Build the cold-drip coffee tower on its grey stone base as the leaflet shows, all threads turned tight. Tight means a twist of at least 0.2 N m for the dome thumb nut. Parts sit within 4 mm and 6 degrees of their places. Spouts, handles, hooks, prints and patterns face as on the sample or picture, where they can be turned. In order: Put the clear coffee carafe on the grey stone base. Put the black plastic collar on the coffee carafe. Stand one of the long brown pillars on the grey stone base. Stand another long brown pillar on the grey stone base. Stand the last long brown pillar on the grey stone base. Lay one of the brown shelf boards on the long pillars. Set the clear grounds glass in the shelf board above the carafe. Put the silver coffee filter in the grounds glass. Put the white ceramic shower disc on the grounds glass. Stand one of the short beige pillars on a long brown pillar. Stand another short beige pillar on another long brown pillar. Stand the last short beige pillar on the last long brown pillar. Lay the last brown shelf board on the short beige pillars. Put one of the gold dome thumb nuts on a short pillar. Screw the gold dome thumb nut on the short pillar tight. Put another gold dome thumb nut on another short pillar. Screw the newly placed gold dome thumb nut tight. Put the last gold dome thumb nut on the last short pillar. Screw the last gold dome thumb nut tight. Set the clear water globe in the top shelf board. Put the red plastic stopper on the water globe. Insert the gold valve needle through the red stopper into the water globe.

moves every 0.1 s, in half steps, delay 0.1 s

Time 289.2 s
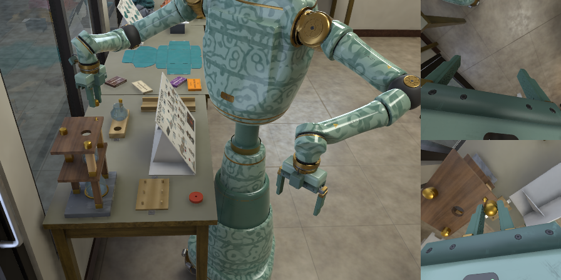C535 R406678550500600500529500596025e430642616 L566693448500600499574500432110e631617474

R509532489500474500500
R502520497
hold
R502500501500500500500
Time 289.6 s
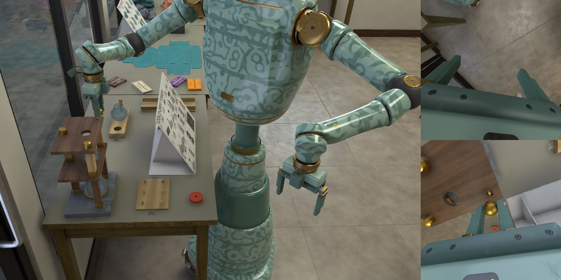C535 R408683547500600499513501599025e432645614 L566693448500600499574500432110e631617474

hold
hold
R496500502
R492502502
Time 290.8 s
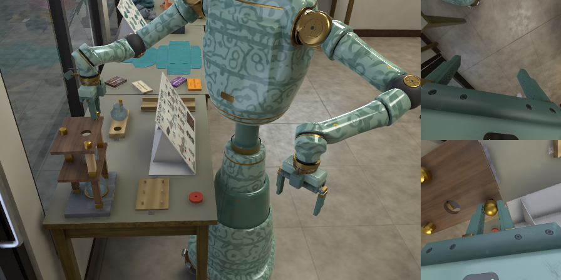C535 R404686548500600500513500599025e433646613 L566693448500600499574500433110e631617474

R499508502
R500510500
R502510501
R502510501
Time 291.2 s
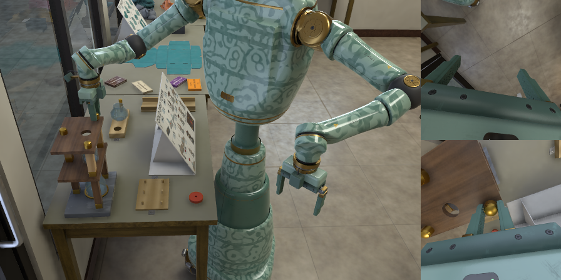C535 R404689548500600500513500599025e433647613 L566693448500600499574500432110e631617474

hold
R500498500
hold
hold
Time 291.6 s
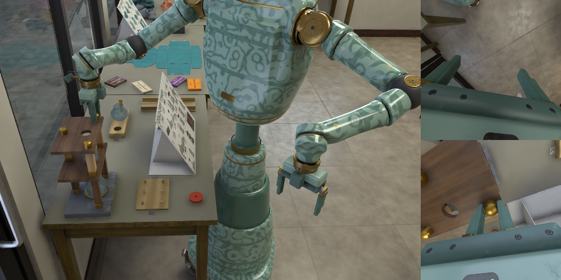C535 R404689548500600501513500599025e433647613 L566693448500600499574500433110e631617474

hold
hold
hold
R502504501
R502508501500506500500
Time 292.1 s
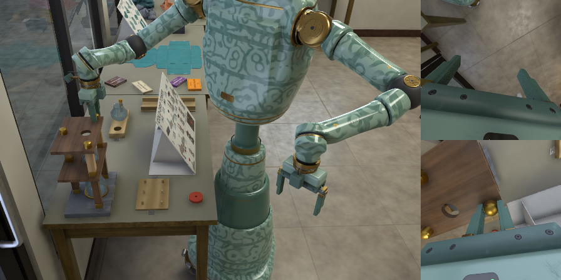C535 R404689548500600501513500599025e433647613 L566693448500600499574500432110e631617474

R502510501500544500500
R502510501500586500500
R502510501500606500500
R502510501500608500500e502502501
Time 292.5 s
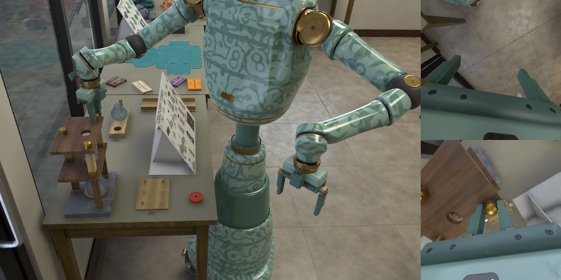C535 R404689548499600500544500590025e433646613 L567693449500600499574500433110e631617474

R502510501500610500500e503504499
R502510501500610500500
R502510501500610500500
R502510501501610498500
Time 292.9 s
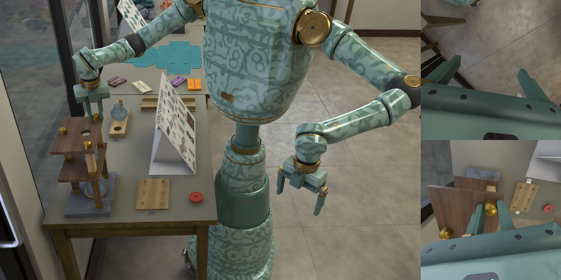C535 R404689548499600500598501520025e432645614 L567693449500600499574500432110e631617474

R502510501499610497500e500500500
R502510501500610500500e502502501
R502510501500608500500e499500502
R502510501500608500500e498498503
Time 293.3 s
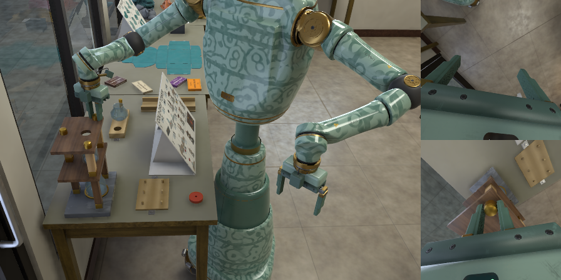C535 R404689548499600500587501451025e431644614 L567693449500600499574500432110e631617474

R502510501500610500500e499498502
R502510501498610499500e499498502
R502508501498610499500e499500502
R502508501500610500500
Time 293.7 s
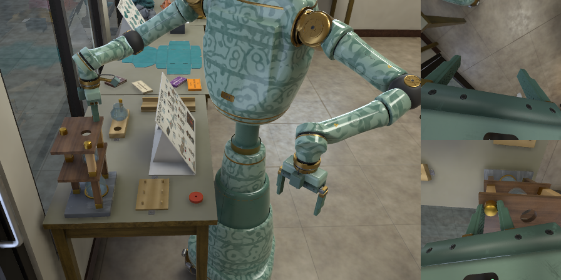C535 R404689548499600500525500403025e431643614 L567693448500600499574500433110e631617474

R503508499500610500500
R502508501500602500500
R502504501501564498500
R502500501501524498500
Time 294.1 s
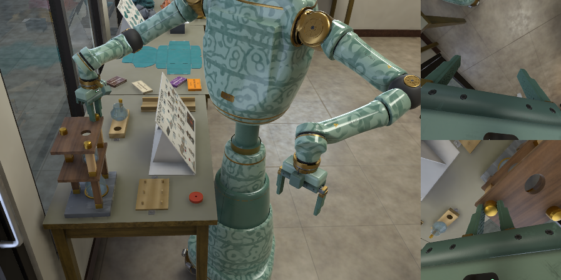C535 R404689548499600500444500417025e429641615 L567693449500600499574500432110e631617474

hold
hold
hold
R503498499500492500510
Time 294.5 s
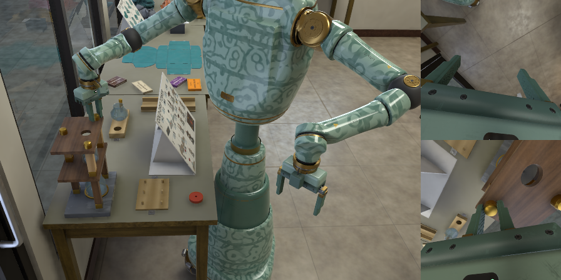C535 R404689548499600500440500420025e429641615 L566693448500600499574500433110e631617474

R503498499500480500509
R500498500501446498500
R500500500501412498500e506510494
R500500500500398500500
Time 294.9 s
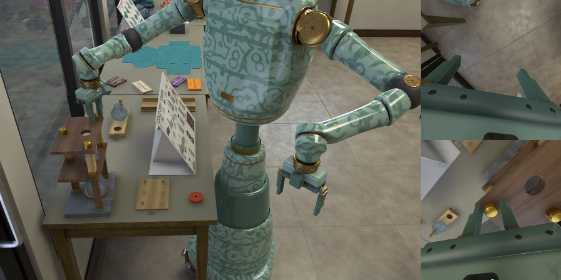C535 R404689548500600501475501403034e430642615 L566693448500600499574500433110e631617474

R500500500500396500500
R499498502500394500500
R501500503500394500500e507508497
R502500501500396500500
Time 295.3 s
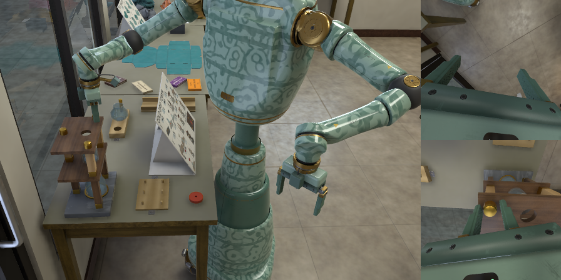C535 R404689548500600500542500409034e430643614 L566693448500600499574500433110e631617474

R500500500500396500500
R500500500500394500500e506510494
R500500500500394500500
R500500500500396500500
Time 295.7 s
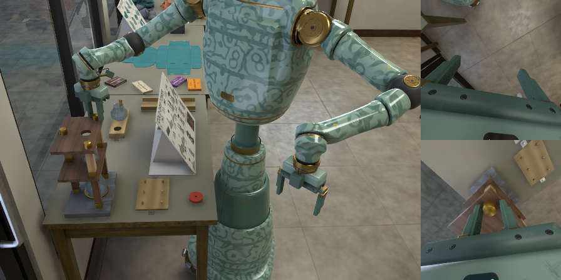C535 R404689548500600500597500476034e432645614 L566693448500600499574500433110e631617474

R500498500502394501500
R502498501502394501500e506508494
R502500501500394500500
R500500500500396500500
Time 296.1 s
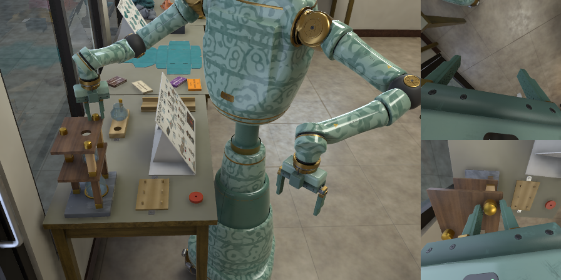C535 R404689548500600500585500553034e433646613 L566693448500600499574500432110e631617474

R499500502500396500500
R499498502500394500500e506508494
R500500500500394500500
R502500501500396500500
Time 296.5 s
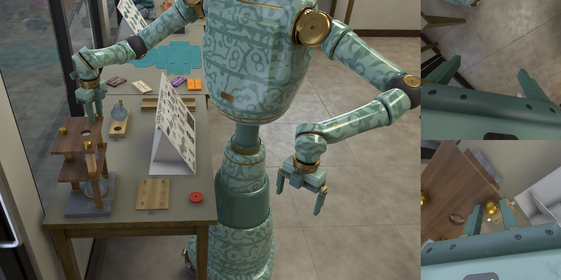C535 R404689548500600500522500597034e434648612 L566693448500600499574500432110e631617474

R500498500500396500500
R499498502500394500500e506508494
R500500500500394500500
R502500501500396500500
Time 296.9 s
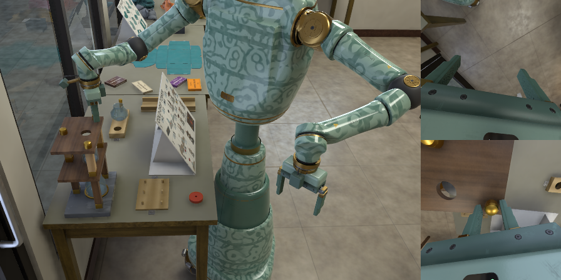C535 R404689548500600500446500584034e435649611 L566693448500600499574500432110e631617474

R500500500500396500500
R500500500500394500500e508508495
R502500501500394500500
R502500501500394500500
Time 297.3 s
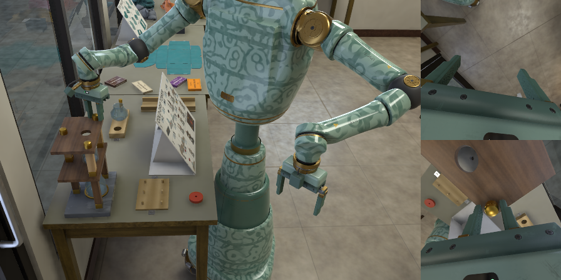C535 R404689548500600501405500531034e436649611 L566693448500600499574500433110e631617474

R499498502500402500500
R499498502500440500500
R500500500500478500500
hold
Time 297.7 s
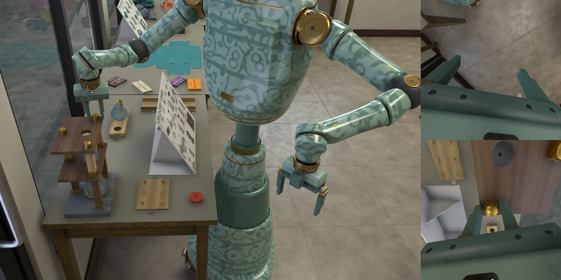C535 R404689548500600501403500474034e436650610 L566693448500600499574500433110e631617474

hold
R502498501500502500466
hold
hold
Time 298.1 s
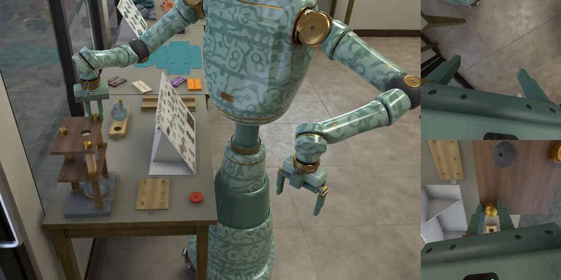C535 R404689548500600501403500475025e436650610 L566693448500600499574500432110e631617474

hold
R500500500
R500504500e508508495
R499510502500508500500
R502510501500546500500
R502510501500586500500
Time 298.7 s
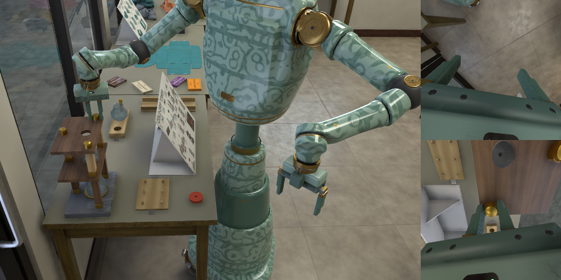C535 R404689548500600500403500477025e437651610 L567693448500600499574500432110e631617474

R502510501500606500500e501502503
R502510501500610500500e502504501
R502510501500610500500e501502503
R502510501500610500500e500500504
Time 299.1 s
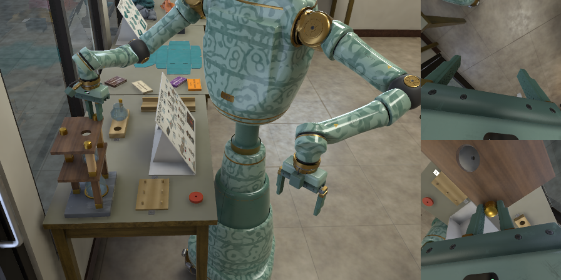C535 R404689548499600500411499546025e436650610 L567693449500600499574500432110e631618474

R502510501501612498500e501500503
R502510501499612497500e501500503
R503510502500610500500e500500504
R504510500500610500500e500500504
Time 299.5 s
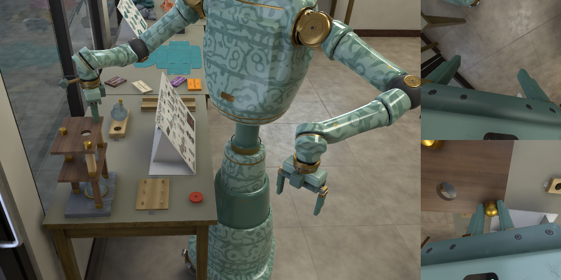C535 R404689548499600500474500596025e435649611 L567693449500600499574500432110e631617474

R503510499501612498500e499498502
R503510499499612497500e499498502
R503510499498610499500e501500503
R503510499501610498500e499500502
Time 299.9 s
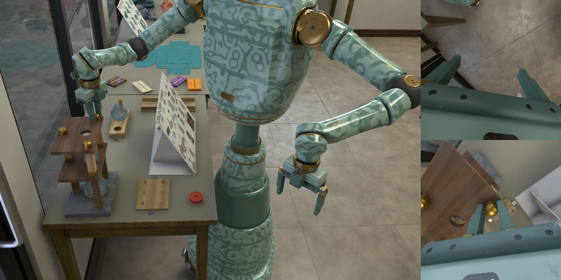C535 R404689548499600500561500579025e435648612 L567693449500600499574500432110e631617474

R503510499501610498500e499498502
R503510499500610500500e498498503
R501508498498612499500e499498502
R501508498498612499500e499500502
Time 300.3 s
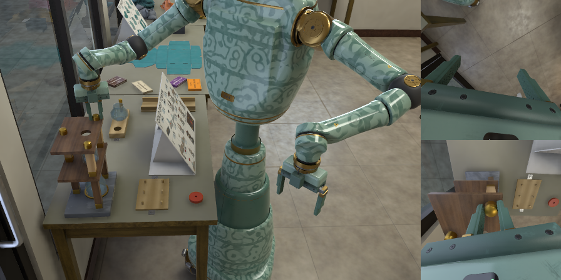C535 R404689548499600501598501519025e434647612 L567693449500600499574500432110e631617474

R502508497500610500500e499498502
R502508497500610500500e499498502
R501508498498612499500e499500502
R501508498500612500500
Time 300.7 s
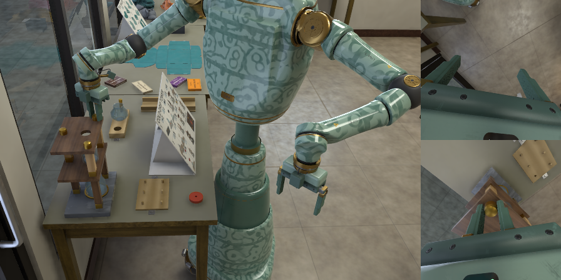C535 R404689548499600501574501433025e433646613 L567693449500600499574500432110e631617474

R501508498500610500500
R501508498498610499500
R500508500498610499500e501500503
R500508500498612499500e501502503
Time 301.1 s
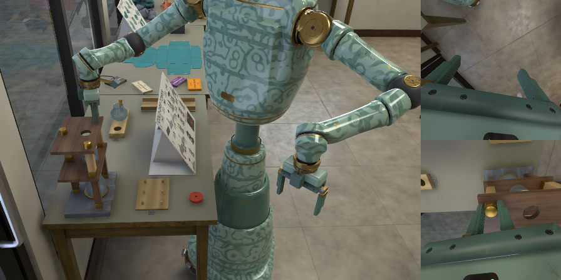C535 R404689548499600501512501401025e432644613 L567693449500600499574500433110e631617474

R502508501500612500500e499500502
R502508501500602500500
R502504501500564500500
R502500501500524500500
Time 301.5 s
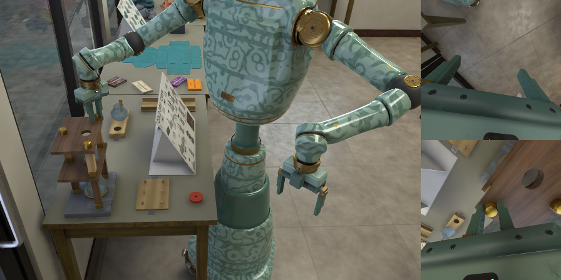C535 R404689548499600501437500422025e431644614 L567693448500600499574500433110e631617474

hold
hold
R502498501
hold
R500498500501500498510
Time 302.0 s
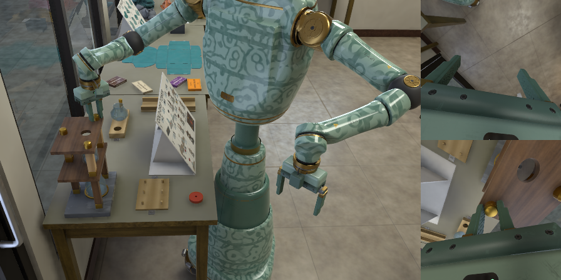C535 R404689548499600500429500429025e431643614 L566693448500600499574500433110e631617474

R500498500501494498509
R502498501500480500500
R502500501500444500500
R500500500500410500500
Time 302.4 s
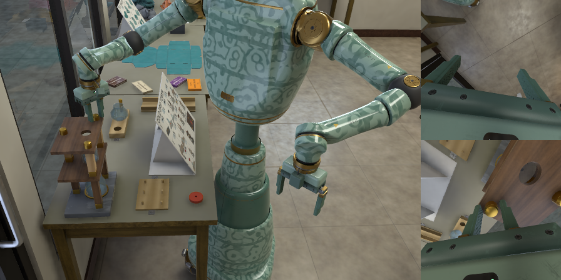C535 R404689548500600501438500421034e431643614 L566693448500600499574500432110e631617474

R500500500500396500500e508510495
R500500500500392500500
R502500501501392498500
R501500503501392498500e505508496
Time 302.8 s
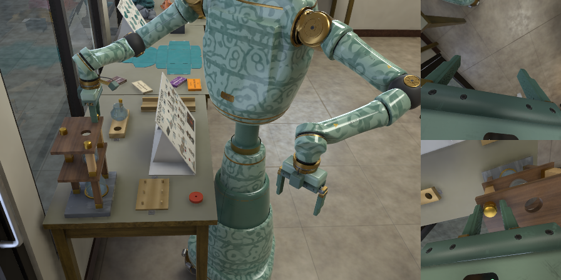C535 R404689548499600500512500401034e432645613 L566693448500600499574500432110e631617474

R499500502500392500500
R500500500500392500500
R500498500500392500500
R500498500500392500500e508508495
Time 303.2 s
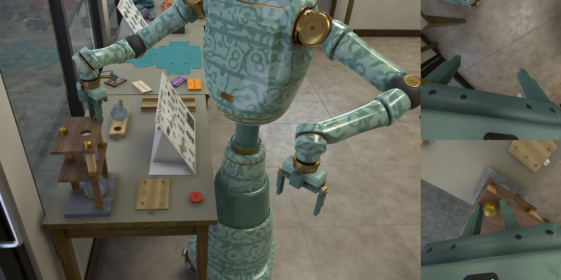C535 R404689548500600500580500440034e433646613 L566693448500600499574500432110e631617474

R500500500500392500500
R502500501500394500500
R502500501500392500500e505508496
R499500502500392500500
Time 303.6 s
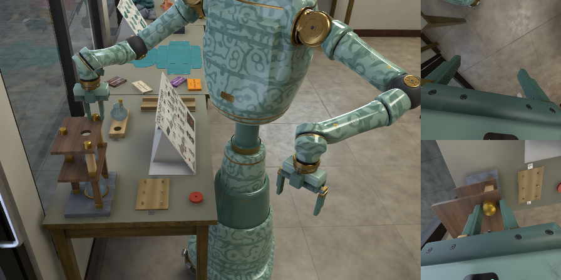C535 R404689548500600500596500527034e434648612 L566693448500600499574500432110e631617474

R500500500500392500500
R500498500500392500500e506506494
R500498500500392500500
R500500500500392500500
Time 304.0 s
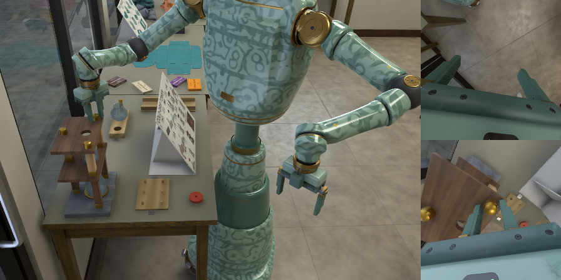C535 R404689548500600500546500589034e435649611 L566693448500600499574500432110e631617474

R502500501500392500500
R501500503500392500500e507508497
R499500502500392500500
R500500500500394500500
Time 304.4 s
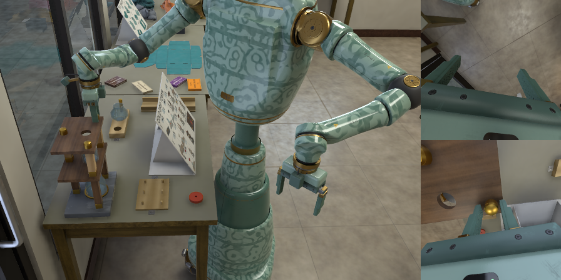C535 R404689548500600501468499595034e436650610 L566693448500600499574500432110e631617474

R500498500500392500500e507506497
R502498501500392500500
R502500501500392500500
R500500500500392500500
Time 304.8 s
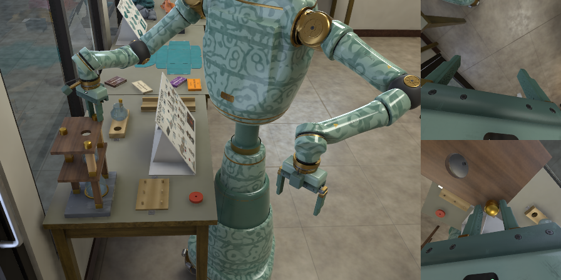C535 R404689548500600501414499551034e437651610 L566693448500600499574500432110e631617474

R500500500498392499500e508508495
R500498500500400500500
R500500500500438500500
R500500500500478500500
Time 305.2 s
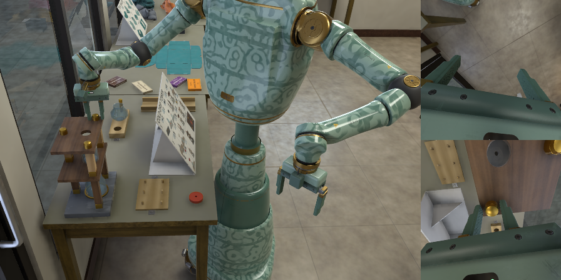C535 R404689548500600501402500479034e438652609 L566693448500600499574500433110e631617474

hold
R502500501500500500500
R502500501500500500466
hold
R499498502
